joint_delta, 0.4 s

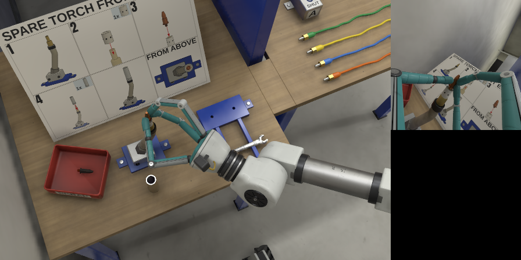R joints 15 27 -57 84 -132 -26 -113, 548 103 209, 78 62 11, 61 -79 8, 7, tips 0 -12 167, 6 6 166, -7 6 166. Torso joints 488. Camera 183 125 980, 34 -14 -93, -35 -94 1

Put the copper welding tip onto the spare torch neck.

R497499505506503503494493t500504498i501496499m501497499
